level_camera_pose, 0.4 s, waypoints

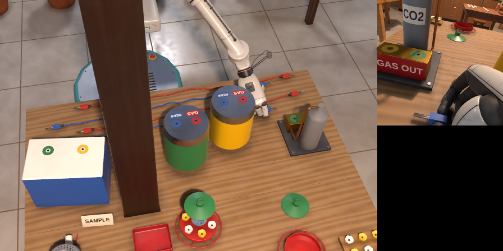R 349 1566 1272, 41 91 2, 5 -1 -100, 4, tips 25 46 154, 27 81 155, 9 61 96, -14 57 86, -30 57 77. Base. Camera 1563, 1 79 61, 100 -1 0
R587891568541591502505499400004t500500500i500500500m500500500r500500500l500500500 B500500500

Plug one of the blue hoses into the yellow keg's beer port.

R587888568540592501505499400000t503526487i504477486m500501495r499502495l500501496
